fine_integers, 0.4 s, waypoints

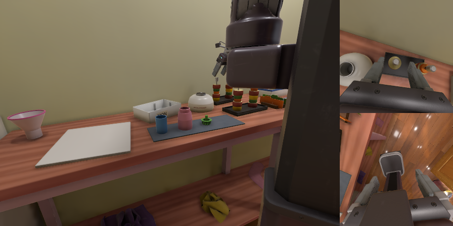R 327 -124 1107, 0 0 -100, 0 -100 0, 94. L 555 390 1045, 29 47 -83, 86 -52 0, 60. Base. Camera -461 147 1141, 82 48 -31, 49 -87 -5
32741,-12373,110718,31392,2,-40,9400,55510,38958,104454,-24057,-13601,-7322,5986,0,0,0

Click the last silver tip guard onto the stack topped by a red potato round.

32740,-12409,110710,31405,2,-12,9400,52957,34834,110533,-24078,-13627,-7318,5986,-18,29,-10
